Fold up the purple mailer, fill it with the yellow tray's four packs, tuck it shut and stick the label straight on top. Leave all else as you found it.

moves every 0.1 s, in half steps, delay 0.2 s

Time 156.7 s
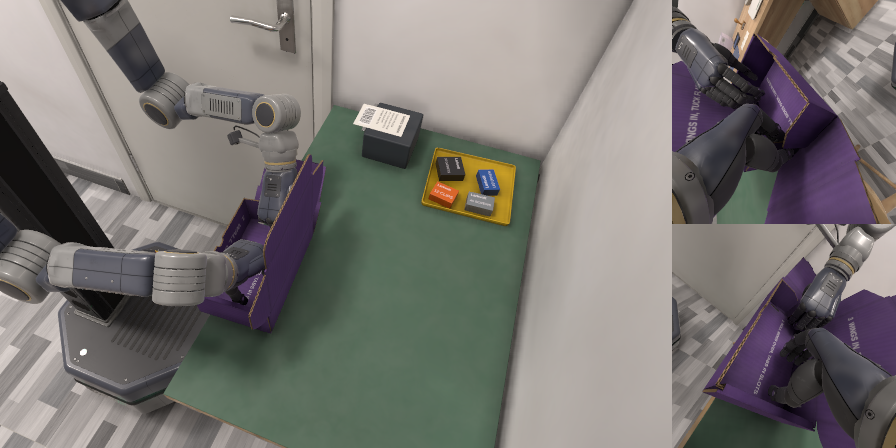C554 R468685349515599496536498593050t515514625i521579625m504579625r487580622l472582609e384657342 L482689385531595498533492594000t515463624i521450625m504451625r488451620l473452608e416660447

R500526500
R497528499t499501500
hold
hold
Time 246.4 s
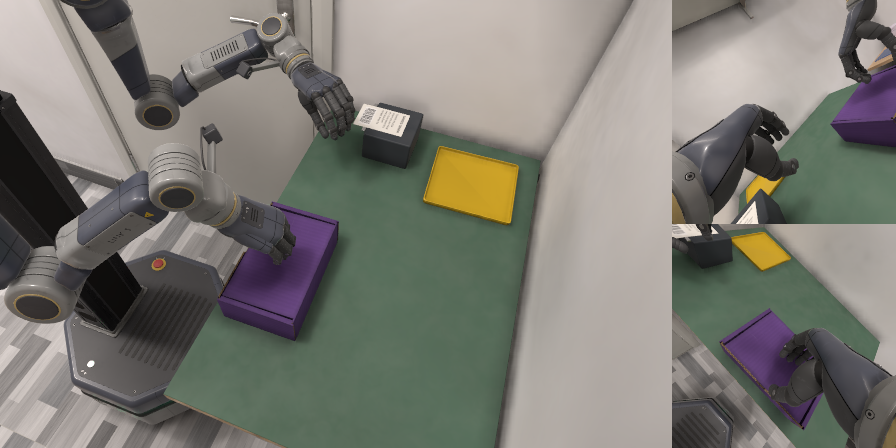C554 R473663360483597518598517503047t515516624i521578625m504579626r487580621l473581609e395656333 L503656422541576449459565564036t515480624i521428626m504429625r487430621l473429609e408663450

R513492459497448499500 L504518575483462483500t500496500
R511492460496448499500 L504516575481460483500t500496499i500504499m500502500
R511494460496448499500 L505520575481462483500t500498500i500501500m500501500
R511496460496450499500 L509526573482464485500
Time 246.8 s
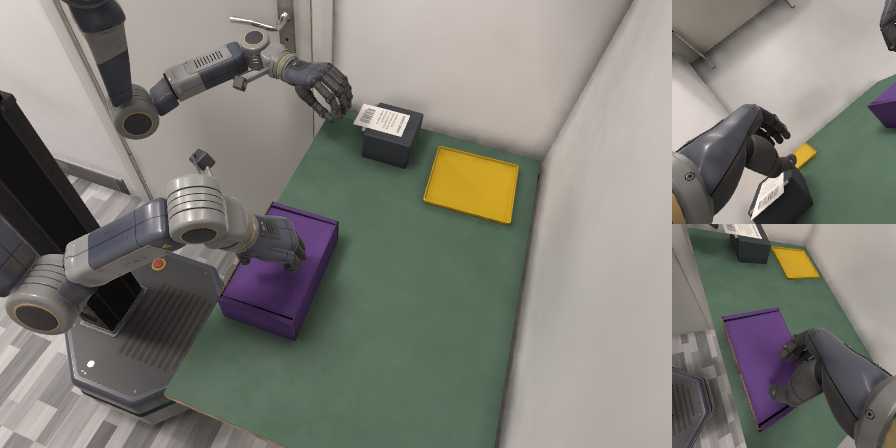C554 R476662351477597507590518540047t515516624i521578625m504578626r487579621l473581609e401651327 L505659439565562455453578541025t515474625i521434626m504434625r487433621l473431609e396664443

R513494459496450499500 L514534563487470488500
R513494459496448499500 L519542548493482492500
R511494460496448499500 L525548536497492497500
R509494461496448499500 L527550527
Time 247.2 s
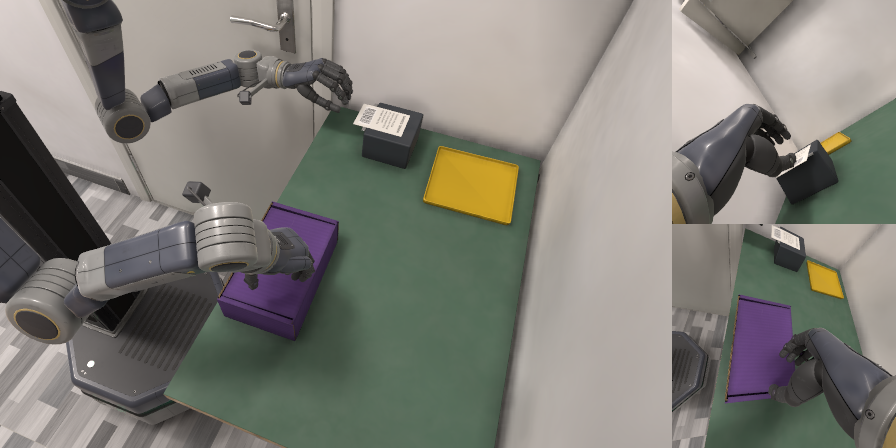C554 R479661341477597495568520571047t515516624i521578625m504578626r487579621l473581609e408644321 L509666454580550467454587520023t515472624i521435626m504435625r487433621l473431609e392664440

R508494469496460499500 L519538517
L506516506500500500500
R497498497
hold
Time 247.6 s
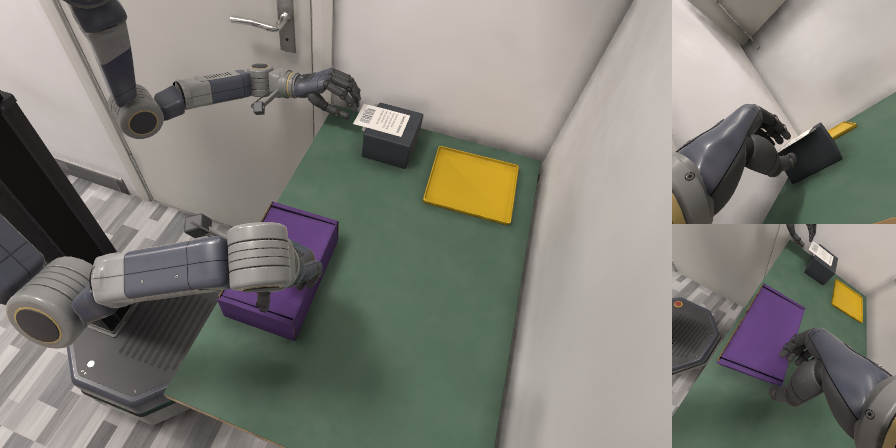C554 R482660334480597485541522588047t515516624i521578625m504578626r487579621l473581609e414636317 L514675460581549468455587518023t515472625i521435626m504435625r487433621l473431609e398664443

hold
hold
R500500500
R500502500 L500498500
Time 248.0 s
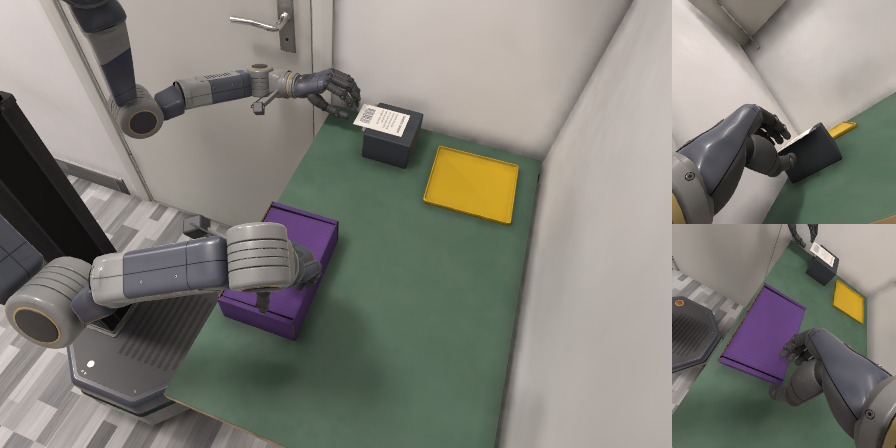C554 R481660334480597485541522588047t515516624i521578625m504578626r487579621l473581609e415636317 L514675460581549468455587518023t515472625i521435626m504435625r487433621l473431609e398664443

L500498500
hold
hold
Rt500504500i500496500m500495500r500496500l499496500 L513498495
Rt500505500i500495500m500494500r500495500 L526498491
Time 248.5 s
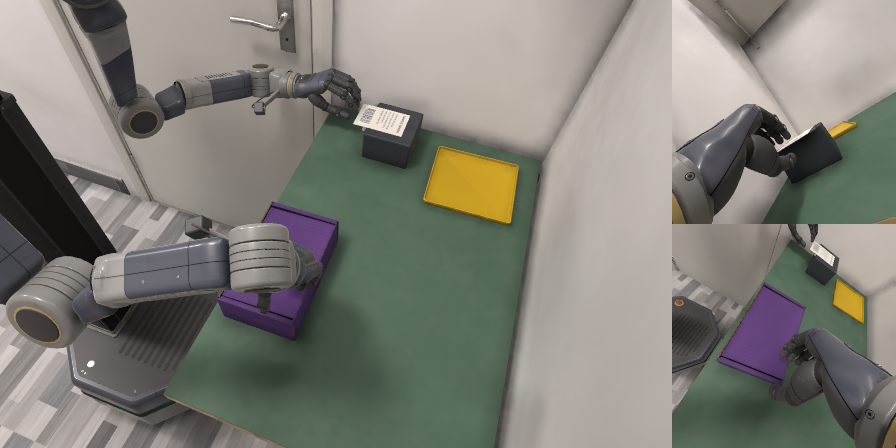C554 R482661334480597485541522588047t515516624i521578625m504578626r487579621l473581609e415635317 L514675460581549468454587518023t515472625i521435626m504435625r487433621l473431609e398664444

Ri500495500m500494500r500495500l500496500 L526500489
Rt500504500i500495500m500496500r500495500l500495500 L518500491
Rt500501500i500499500m500499500 L514498493
Rt500508499i500496499m500497499l500497500 L513496493
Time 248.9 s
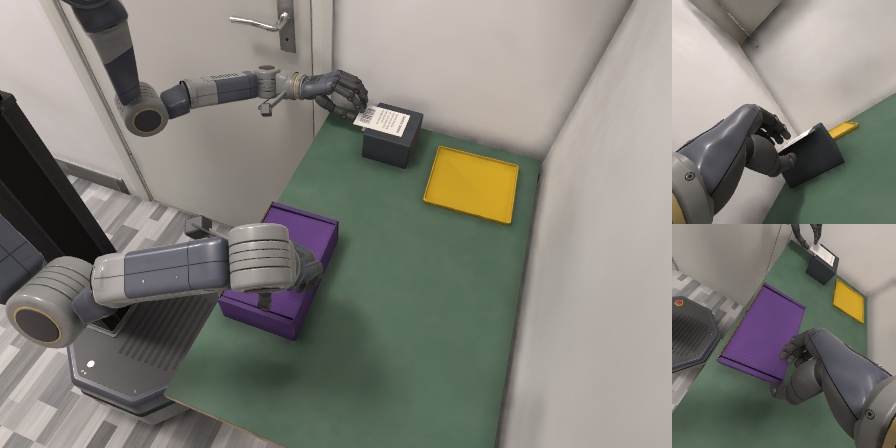C554 R482661334480597485541522588038t515520624i521573625m504572626r487574622l472577609e415636317 L519675458581549468454587518023t515472625i521435626m504435625r487433621l473431609e401664445

Rt500502500i500499500m500499500 L507498495
Rt500506499i500496500m500498499
Rt500499500i500501500m500501500
Ri500501500
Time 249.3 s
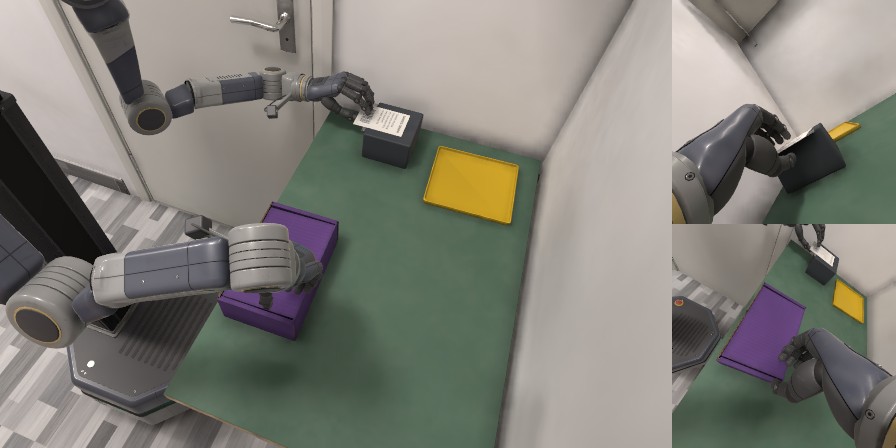C554 R482661334480597485541522588029t515525624i521569625m504569625r487571621l472573609e415636317 L522675457581549468454587518023t515472625i521435626m504435625r487433621l473431609e402664446

hold
hold
R497498499 L498498501
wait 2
Lt500495500i500506500m500505500r500505500l500505500
hold
Lt500495500i500507500m500505500r500505500l500505500
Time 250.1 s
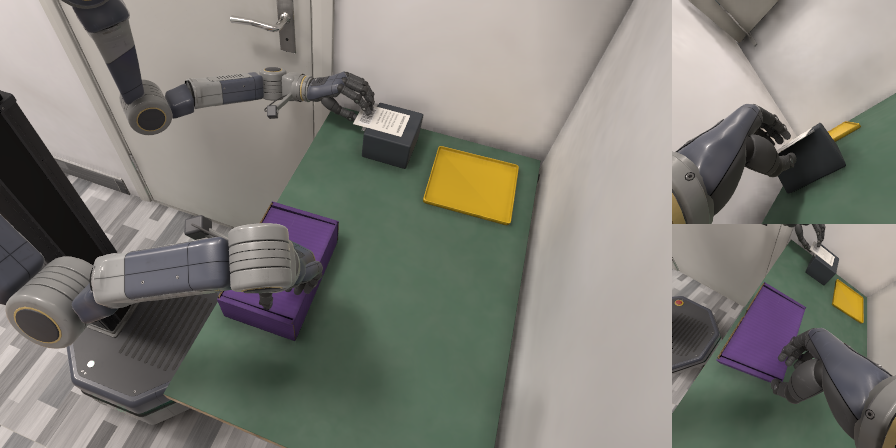C554 R482660333480597485541522588030t515524624i521570625m504570625r487571621l473573609e415635317 L522675457581549468454587518022t515472625i521435626m504435625r487434621l473432609e402664446

Lt500495500i500507500m500505500r500505500l500505500
Lt500495500i500507500m500505500r500505500l500505500
Lt500495500i500507499m500505500r500505500l500505500
Lt500495500i500502499m500505500r500505500l500505500
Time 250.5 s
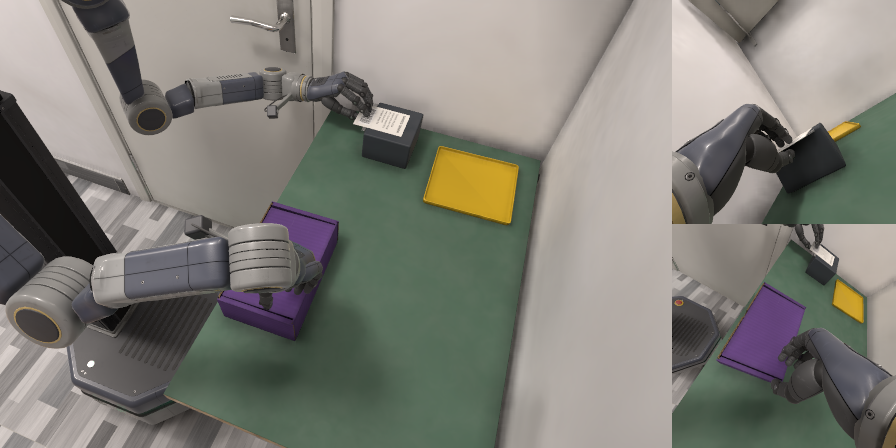C554 R482660333480597485541522588030t515524624i521570625m504570625r487571621l473573609e415635317 L522675457581549468454587518008t515465625i521444626m504442625r487441621l473439609e402664446

Lt500495500m500505500r500505500l500505500
Lt500498499i500503499m500501499r500506500l500506500
Lt501494497i500506498m500502498r500506500l500506500
Lt501490496i499508498m500503498r501502499
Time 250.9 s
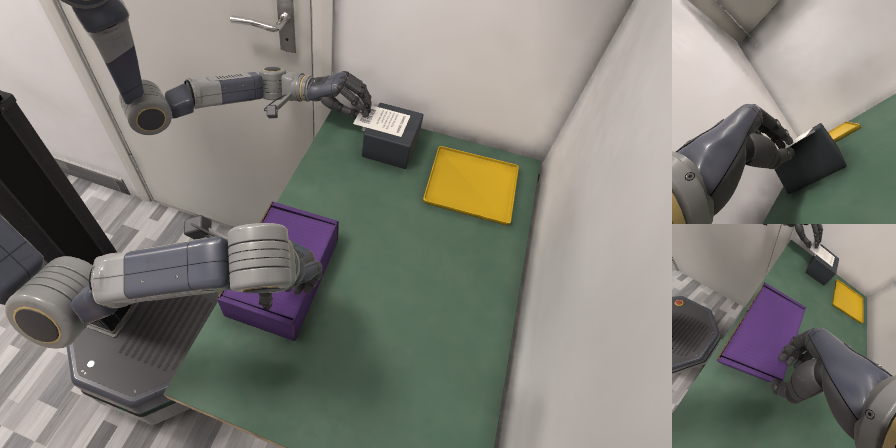C554 R482660333480597485541522588030t515524624i521570625m504570625r487571621l473573609e415635317 L521674457581549468455587518003t515463625i521445626m504445627r487447622l473445609e402664446

Lt501487495i499508497m500504498r501503499
Lt501488496
Lr500502499
Lr501503499
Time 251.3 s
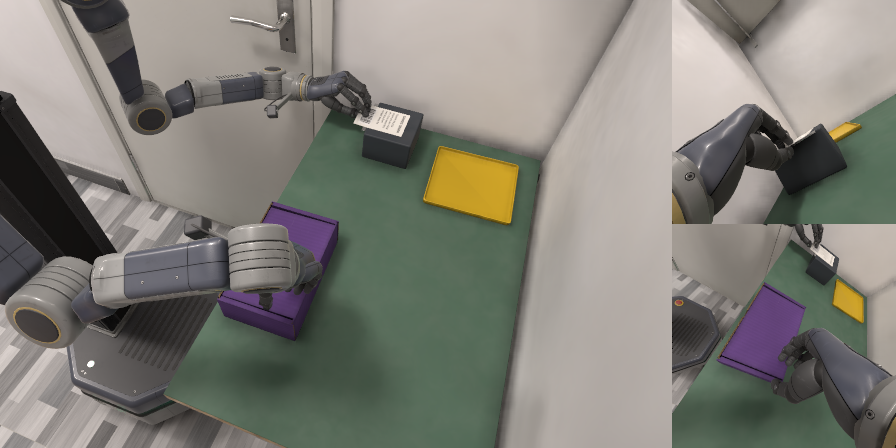C554 R482660333480597485541522588030t515524624i521570625m504570625r487571621l473573609e415635317 L522674457581548468455587518000t515461624i521447626m504446625r487449622l473450609e402664446

Lt501490497
hold
L498496501
L498484501
L497468499
L495452498
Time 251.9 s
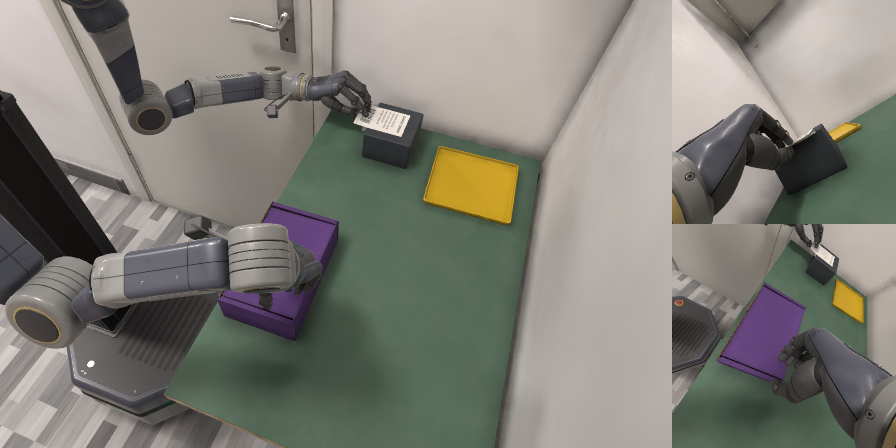C554 R482660333480597485541522588030t515524624i521570625m504570625r487571621l473573609e415635317 L522674457581549468455587518000t515460624i521447625m504447625r488449622l473450609e402664446

L494436494
R496498499 L492422490
L495416480
L499416473
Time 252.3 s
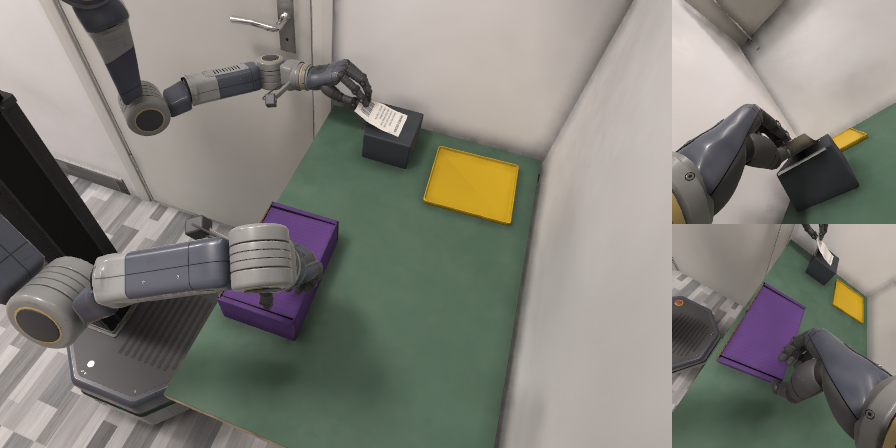C554 R482660333480597485541522588030t515524624i521570625m504570625r487571621l473573609e415635317 L521664456581549468454587518000t515459624i521448625m504447625r488452621l473450609e401664446

L504436452
L515468423
L518492402
L513504393500498500500
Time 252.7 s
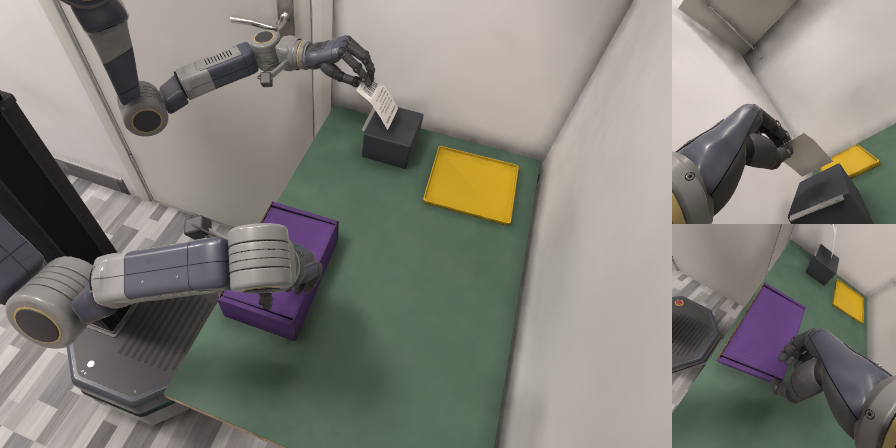C554 R482660333480597485541522588030t515524624i521570625m504570625r487571621l473573609e415635317 L522648450581549468454587518000t515459624i521448625m504447625r488452621l473450609e401664445

L504506392
L496506393
L486506395
L478504397
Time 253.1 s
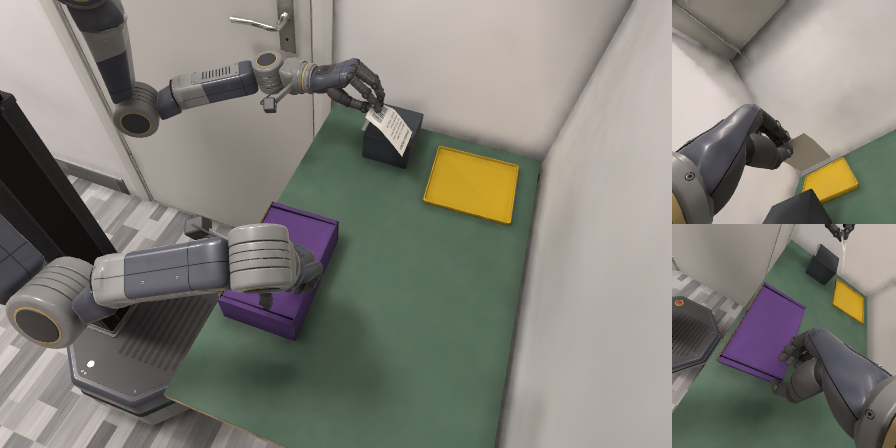C554 R482660333480597485541522588030t515524624i521570625m504570625r487571621l473573609e415635317 L525648427581550469454587518000t515459624i521448625m504447625r488452621l473450609e398664445

L476502409502498499500
L475502430
L476502445
L477500449499502498500
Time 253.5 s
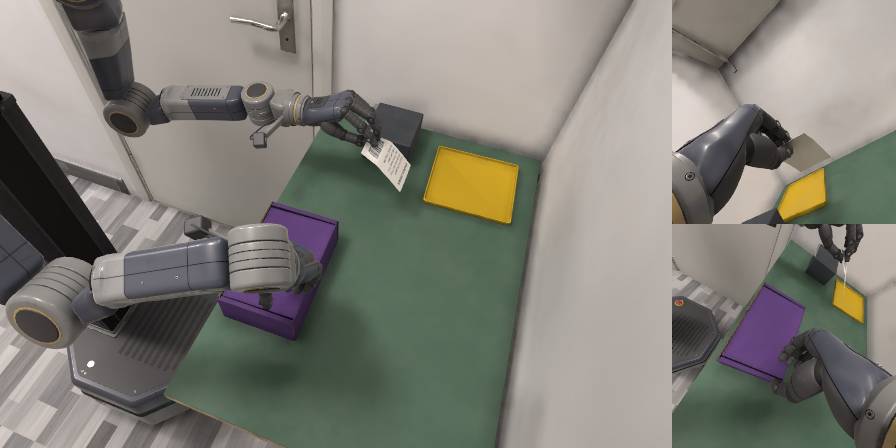C554 R482660333480597485541522588030t515524624i521570625m504570625r487571621l473573609e415636317 L521649405581550470454587518000t515459624i521448625m504447625r488452621l473450609e395664445

L467500437
L451502422500500500500
L436502417
L429502419500498500500
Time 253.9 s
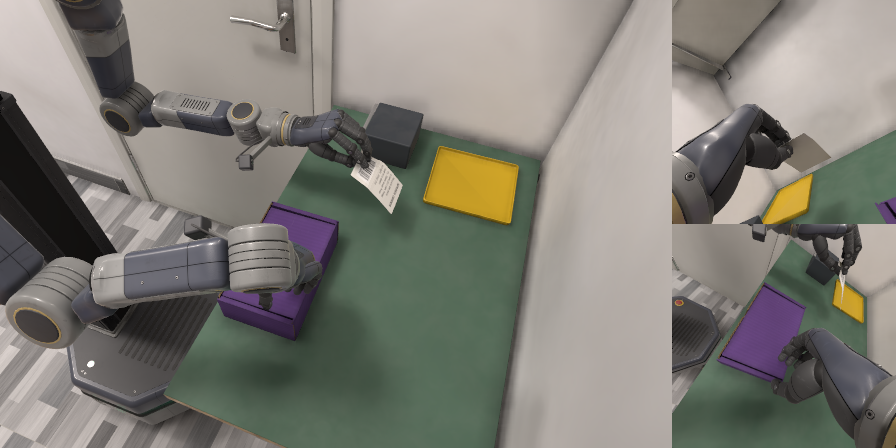C554 R482660333480597485541522588030t515524624i521570625m504570625r487571621l473573609e415636317 L516650392582549469455587518000t515459624i521448625m504447625r488452621l473450609e394664445

L422502426
L418502432t500492497
L418500444
L422500454
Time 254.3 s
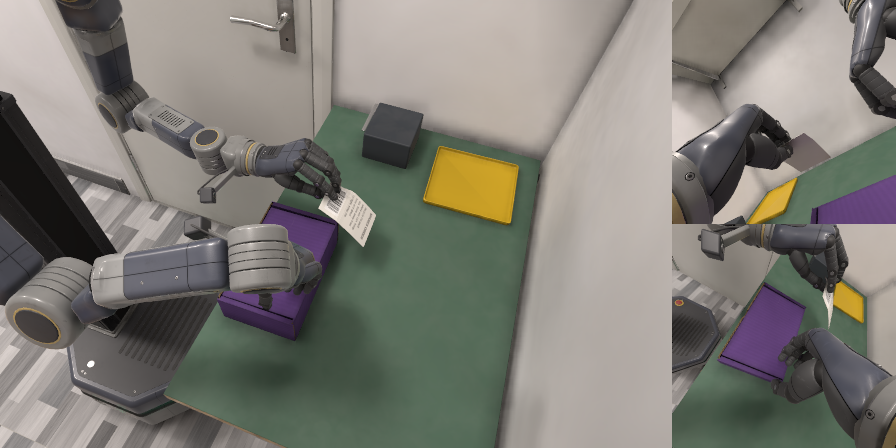C554 R482660333480597485541522588030t515524624i521570625m504570625r487571621l473573609e415636317 L501651374582549470454587518000t515459624i521448625m504447625r488452621l473450609e391664447

L425500463
L429500468498500501500
L450500480
L480500492
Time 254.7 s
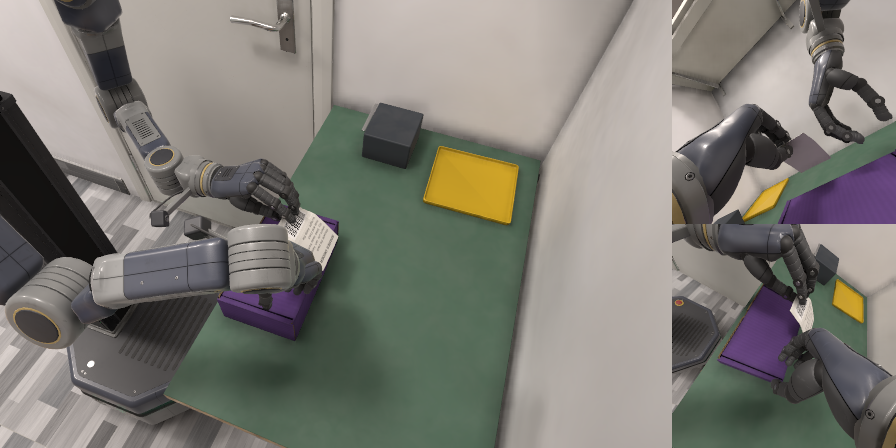C554 R482660333480597485541522588030t515524624i521570625m504570625r487571621l473573609e415635317 L484651363582549470454587517000t515459624i521448625m504447625r488452621l473450609e389663450

hold
hold
L499500503
hold
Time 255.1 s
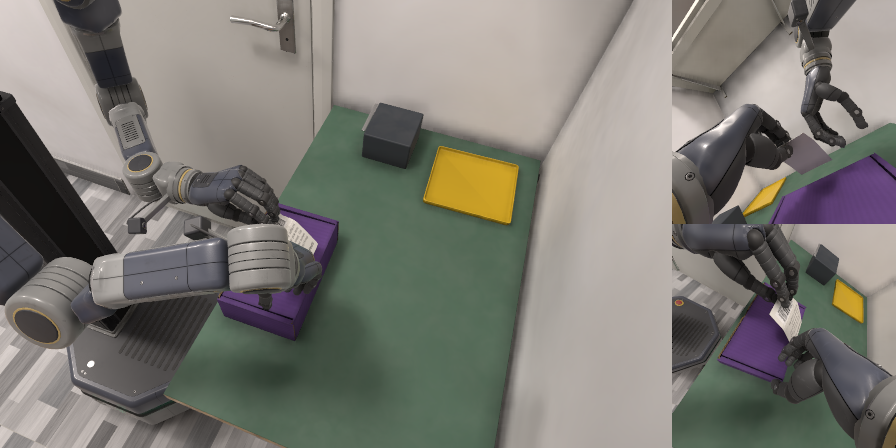C554 R482660333480597485541522588030t515524624i521570625m504570625r487571621l473573609e415635317 L477651360582549470454587517000t515459624i521448625m504447625r488452621l473450609e389663450

L498504501
L499518503
L499532503
L497536503
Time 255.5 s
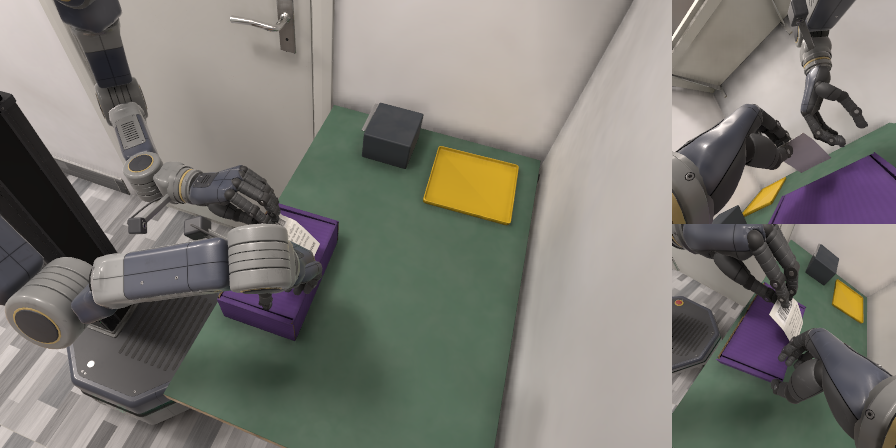C554 R482660333480597485541522588030t515524624i521570625m504570625r487571621l473573609e415635317 L477651360582549470454587517000t515459624i521448625m504447625r488452621l473450609e389663450

L493532505
L487526505
L483522506
L483522506
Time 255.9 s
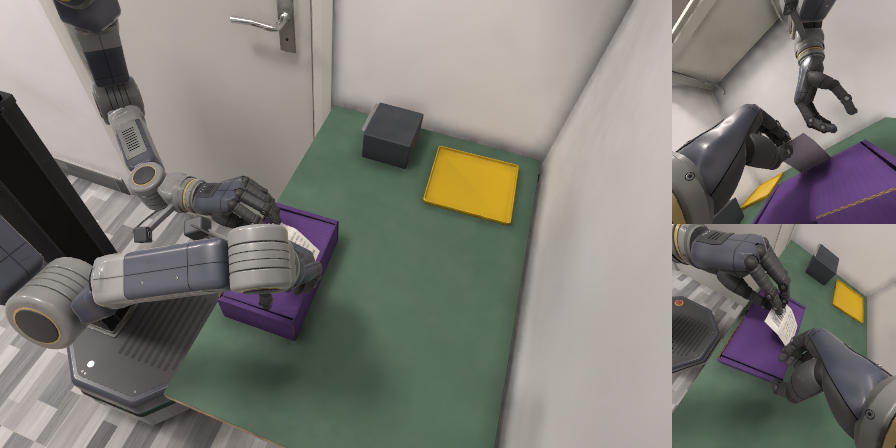C554 R482660333480597485541522588030t515524624i521570625m504570625r487571621l473573609e415635317 L477659361582549470454587517000t515459624i521448625m504447625r488452621l473450609e387663451

L486522507
L487522507
R500502511 L489520504
R505510537500498500500
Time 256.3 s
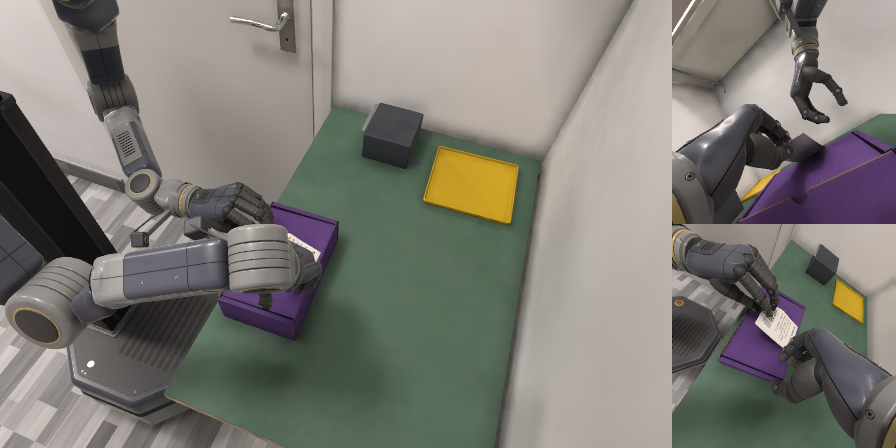C554 R482660333480597485541522588030t515524624i521570625m504570625r487571621l473573609e415635317 L474664362582549470454587517000t515459624i521448625m504447625r488452621l473450609e384662452

R511518560
R512522570 L499500503
R511522566
R508524552
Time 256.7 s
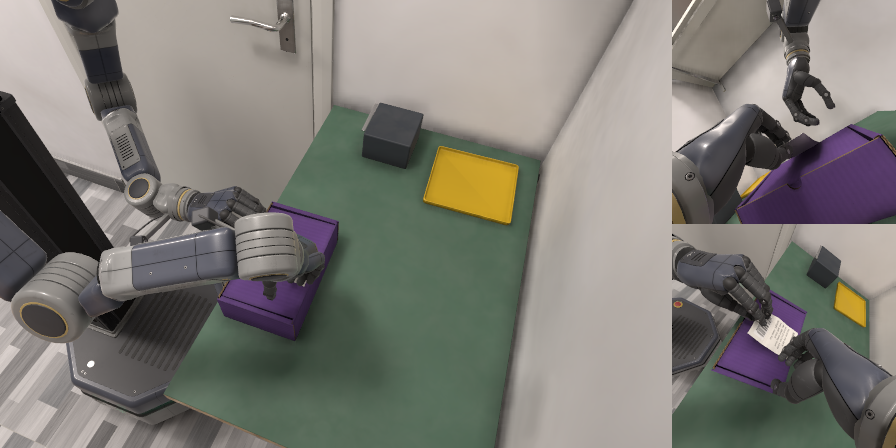C554 R483663340480597485541522589030t515524624i521570625m504570625r487571621l473573609e416636320 L472666362582549470454587517000t515459624i521448625m504447625r488452621l473450609e383662453

R504526535 Lt499493498
R500524517
R498522505
R498520501
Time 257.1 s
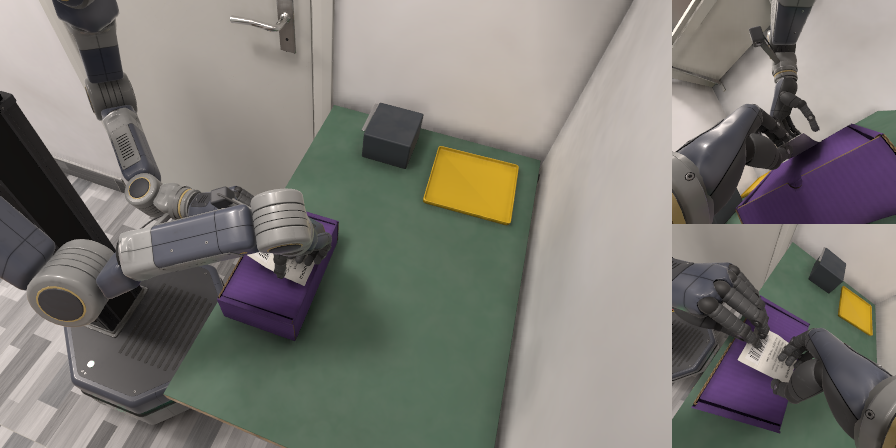C554 R485668352480597485540522589030t515524624i521570625m504570625r487571621l473573609e417637325 L473667362582549470454587517000t515459624i521448625m504447625r488452621l473450609e383662453

R498518501500498500500
R497516499500498500500
Ri500503501
Ri500504501
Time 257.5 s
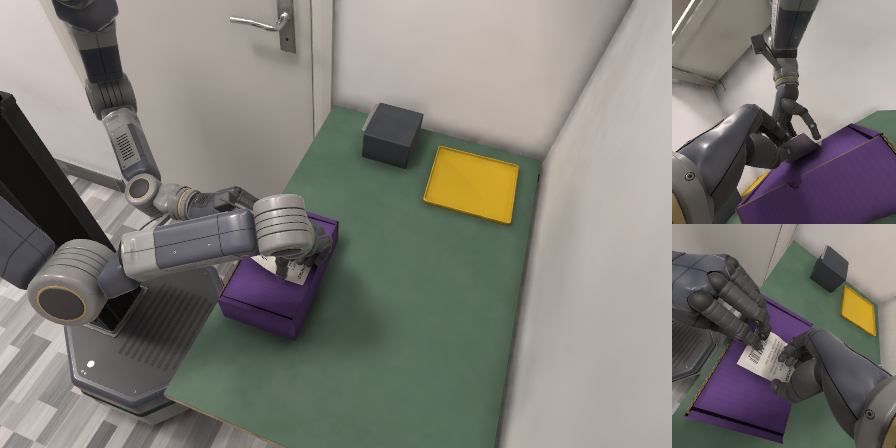C554 R486672353481597485540522589028t515524624i521567624m504568624r487570621l473573609e416638326 L473667362582549470454587517000t514460624i521448625m504447625r488452621l473450609e383662453

Ri500504501m500504502r500502501
Rm500505502r500503501
Rm499506503 Lt501492497
Ri501504501 L503502501
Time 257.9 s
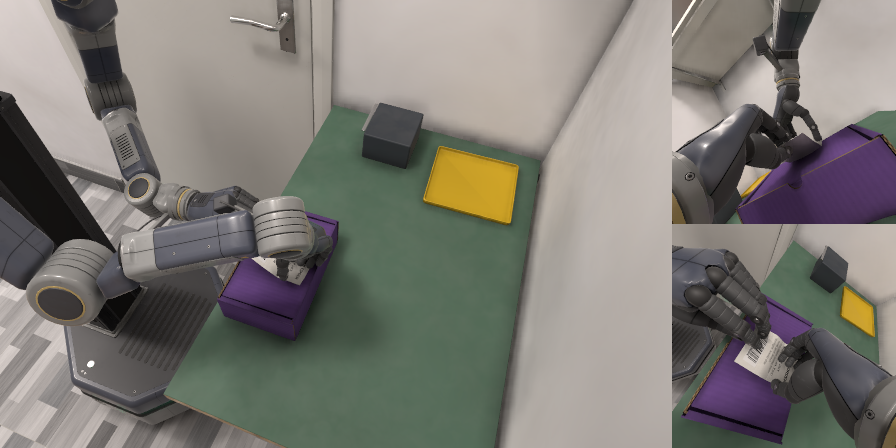C554 R486672352482597485540521589028t515524624i521568625m504567624r487569621l473573609e416639326 L472666362582549470454587517000t514459624i521448625m504447625r488452621l473450609e383662453

Ri501505501m499507503r500503501
Rr501503502 L503500501
Rm500508503 L503500501
Rr500503501
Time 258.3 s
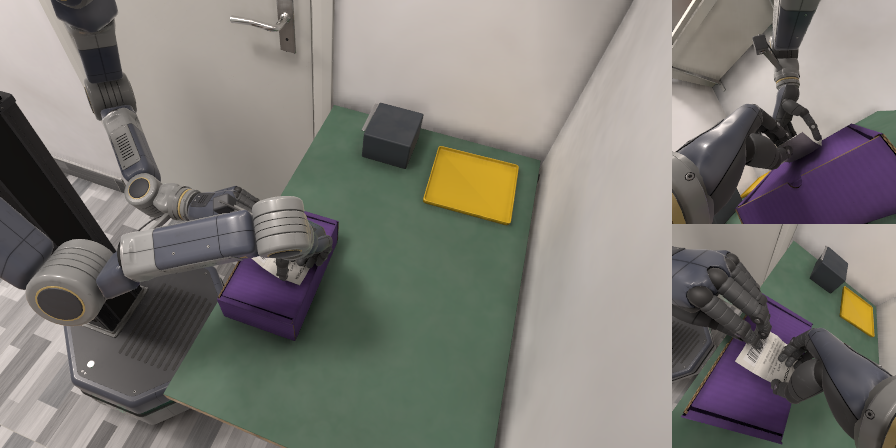C554 R486672352482597485540521589029t515524624i521569625m504567624r487569621l473573609e416639326 L472667362582549470454587517000t515459624i521448625m504447625r488452621l473450609e383662453

Ri500504501m500508503r500504501 Lt500493498i500506498
Rm500509503 Lt500497499i500503499m500501499
Ri500503501 Lt500501500i500499500m500499500
Lt500502500i500498500m500498500r500498500l500498500
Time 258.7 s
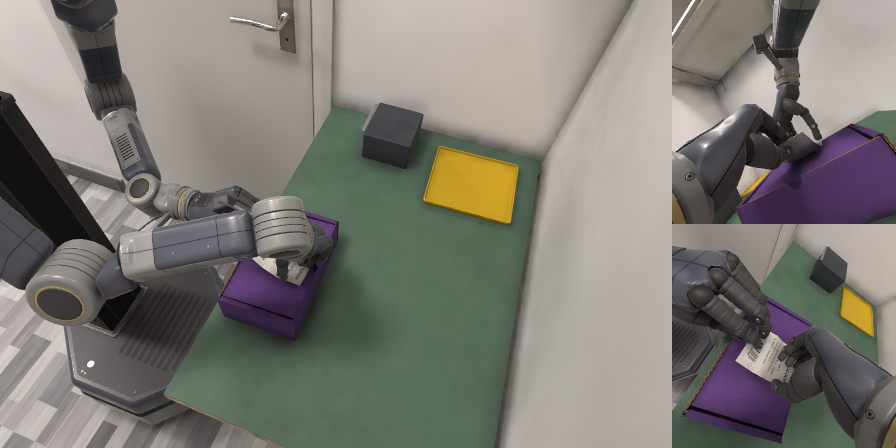C554 R486672352482597485540521589030t515524624i521570625m504568624r488570622l473573609e416639326 L473667362582549470454587517000t515459624i521448625m504447625r488452621l473450609e383662453

Rm499509504 Lt500503500i500497500m500497500r500496500l500496500
Rm499510504 Lt500504500i500496500m500496500r500495500l500495500
Lt500511500i500489500m500491500r500486501l499486500
Rr499503500 Lt500514500i500489500m500490500r500489500l500484500
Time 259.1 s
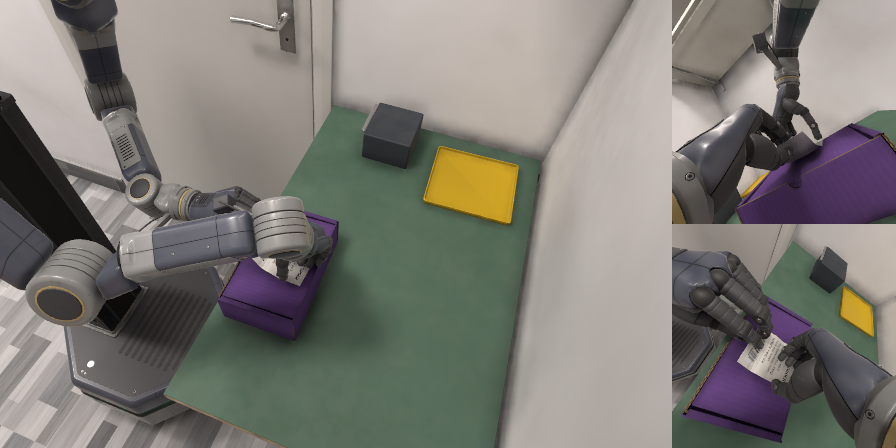C554 R486672352482597486540521589030t515524624i521570626m504568625r488570622l473573609e416638326 L473667362582549470454587517001t515461624i521446625m504445625r488450621l473449609e383662453

Ri500502500m500511503 Lt500513500r500491500l500488500
Lt500509500i500496500r499494500
Rm500512503 Lt500505500
Rm500512504
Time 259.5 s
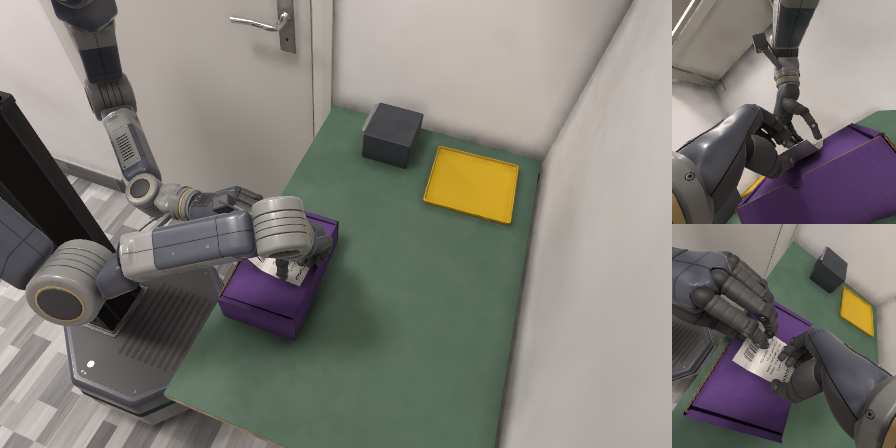C554 R486672352482597485540521589030t515524624i521570626m504568625r487572622l473573609e416639326 L473667363582549470454587517025t515475624i521435625m504434625r488437621l473432609e383662453

Rm500513504 Lt500500501r500499500
Lt500498500
Ri500501500r500501501 Lt501497500
Rm500514504 Lt501497500
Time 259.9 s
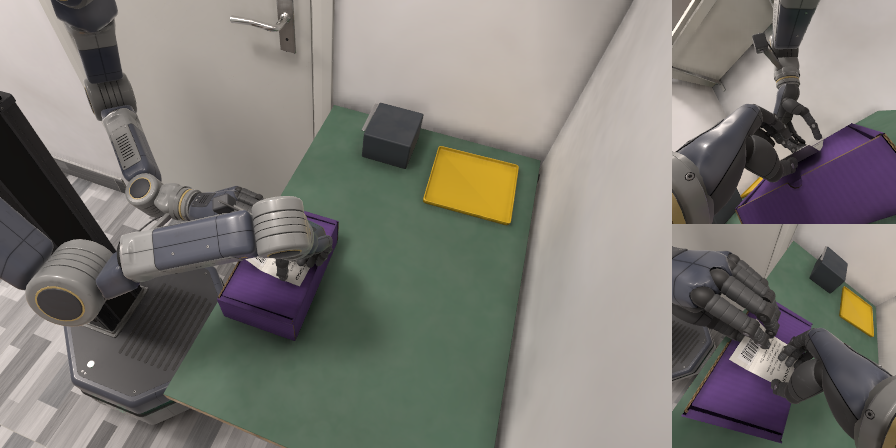C554 R486672352482597485540521589030t515524624i521571626m504568625r487572621l473573609e416639326 L473667363582549470454587517031t515480624i521433625m504433625r487433622l472431609e383662453

Lt501497500
Rr500501501 Lt501497500
Rm500515504r500500501 Lt500497500
Ri499500500 L492498503
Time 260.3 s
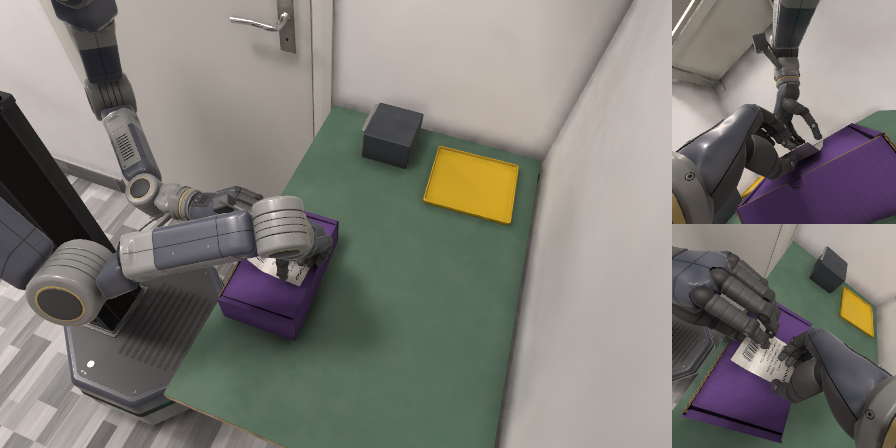C554 R486672352482597485540521589030t515524624i521571625m504568625r487571622l473573609e416639326 L473667363582549470454587517028t515476624i521433625m504433625r487433622l472431609e383662453

Ri500499500 L483494506
R494514500m499516504 L473488520
L464482536t500499500
L472474559
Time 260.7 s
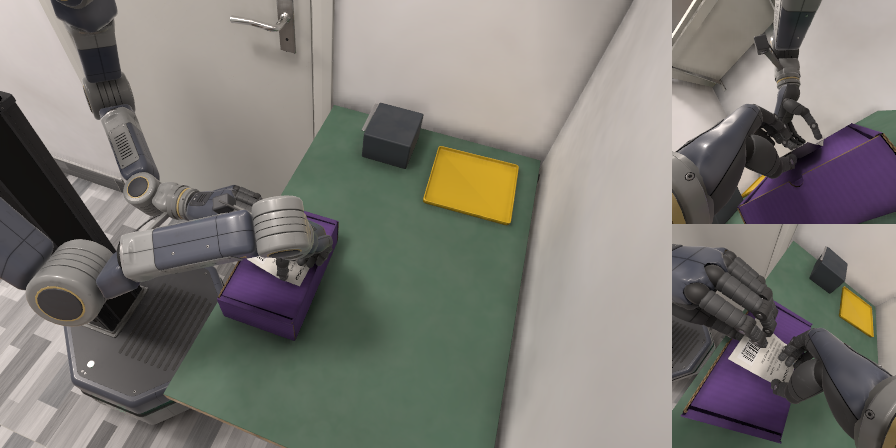C554 R486672352482597485540521589030t515524624i521571625m504569625r488571622l473573609e416639326 L471666363582549470454587517026t515474624i521433625m504433625r487433622l472431609e382662453

Rm499516504 L492462584
Rr500500499 L503458597
Rm499516504 L503456599
L503456599
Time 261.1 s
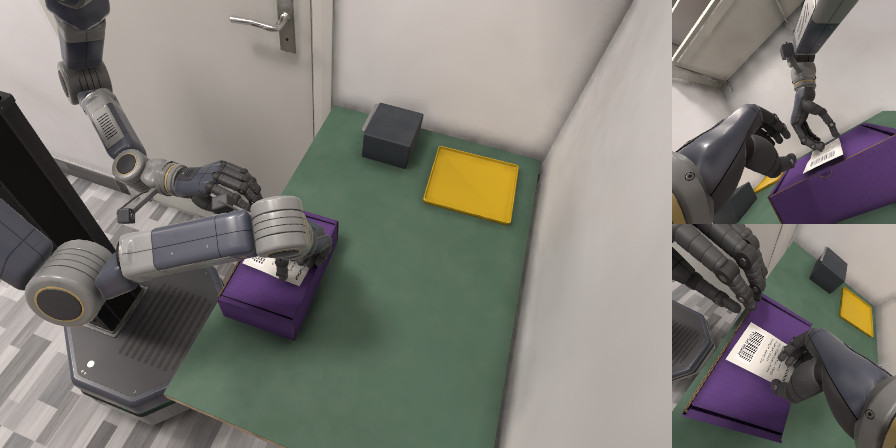C554 R486671352483597485540521589030t515524624i521570625m504569625r487571622l473573609e416639325 L466660376582549470454587517025t515473624i521433625m504433625r487433622l472431609e368655460

Rm500517505 L503456597
L503468567
hold
Rm500518505 L501498504
